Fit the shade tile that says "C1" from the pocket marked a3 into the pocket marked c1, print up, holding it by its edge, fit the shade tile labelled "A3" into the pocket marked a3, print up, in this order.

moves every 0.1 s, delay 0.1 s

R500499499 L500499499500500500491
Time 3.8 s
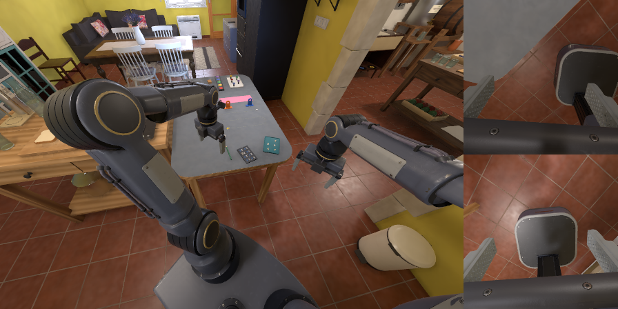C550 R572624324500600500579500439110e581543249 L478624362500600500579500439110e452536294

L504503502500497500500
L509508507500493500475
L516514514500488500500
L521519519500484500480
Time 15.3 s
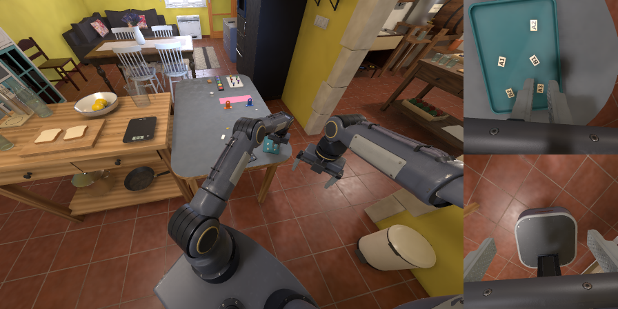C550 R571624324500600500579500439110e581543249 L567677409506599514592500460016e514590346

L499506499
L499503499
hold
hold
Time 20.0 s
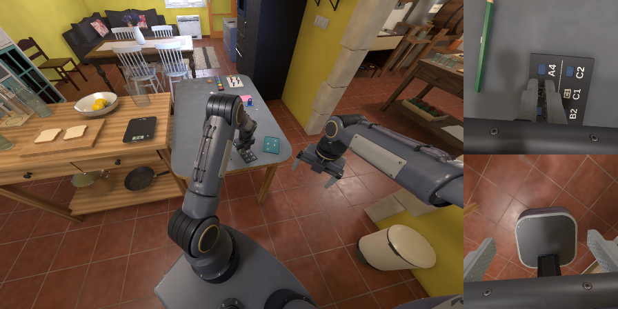C550 R571624324500600500579500439110e581543249 L515679401493599513588500547007e495566342

hold
hold
hold
L500499499500499500509
hold
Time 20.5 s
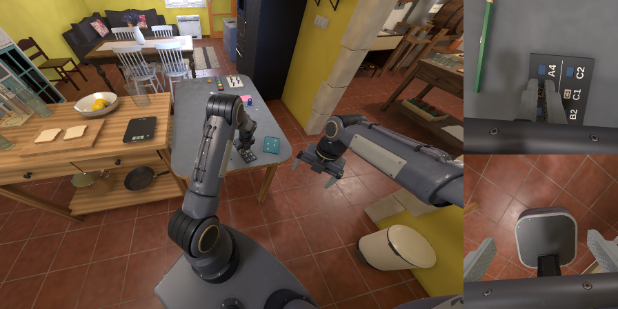C550 R571624324500600500579500439110e581543249 L515679401493599513588500547007e495566342

hold
hold
hold
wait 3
L500495499
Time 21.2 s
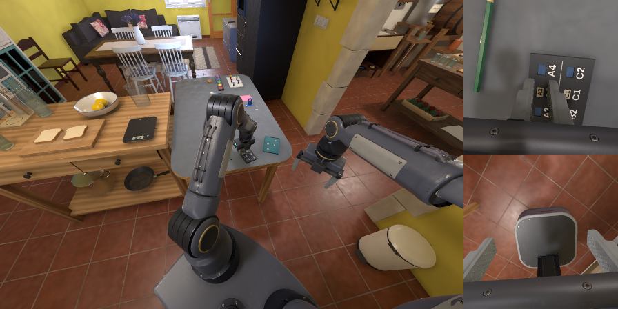C550 R571624324500600500579500439110e581543249 L515679401493599513588500548016e495566342

L500489499500500500526
L500482497499501499500
L499475495498501499540
L498468490496500498540
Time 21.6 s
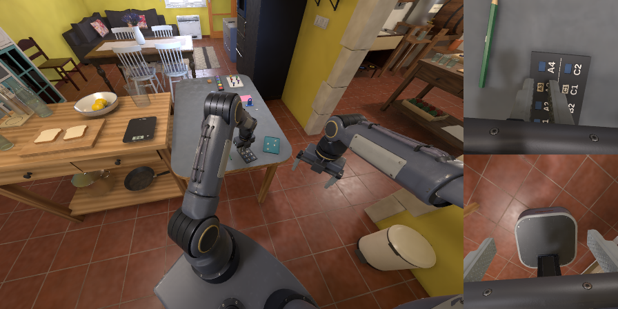C550 R571624324500600500579500439110e581543249 L515674400494599512588500547024e494564341

L497464484495500497540
L494463478494500497540
L493466474494500497540
L494475477495500498535
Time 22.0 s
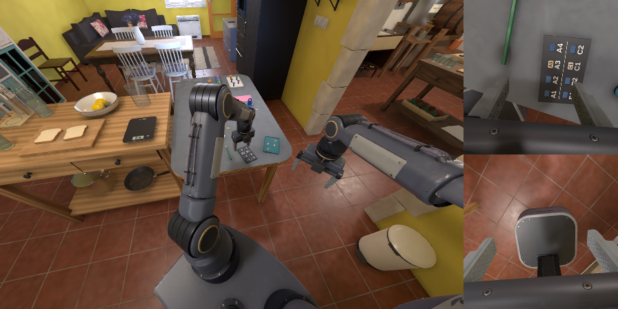C550 R571624324500600500579500439110e581543249 L513660393498600505588500547082e487556335

L495483483496500498500
L498491491
hold
L500499498
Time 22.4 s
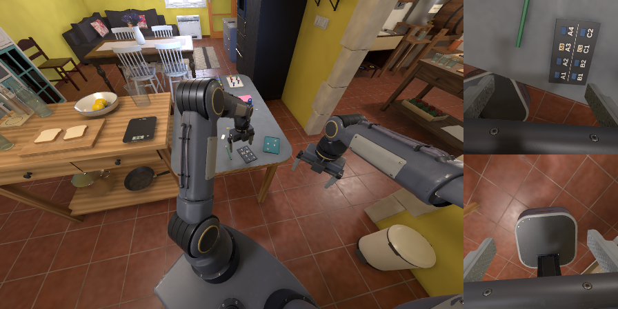C550 R571624324500600500579500439110e581543249 L511654388500600500588500547110e482550330

hold
hold
hold
hold
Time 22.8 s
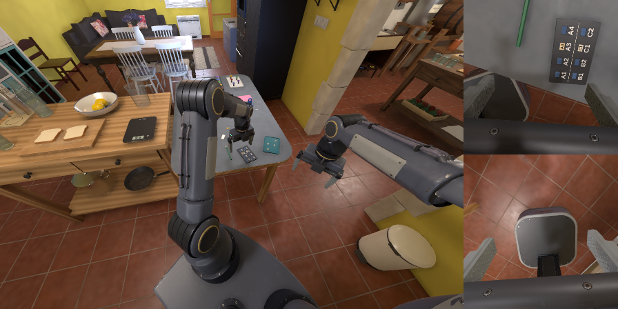C550 R571624324500600500579500439110e581543249 L511654388500600500588500547110e482550330

hold
hold
hold
hold
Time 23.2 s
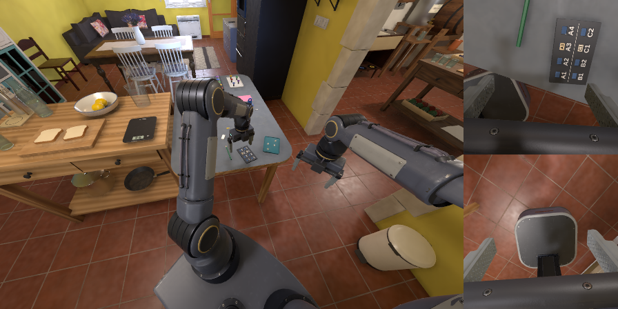C550 R571624324500600500579500439110e581543249 L511654388500600500588500547110e482550330

done
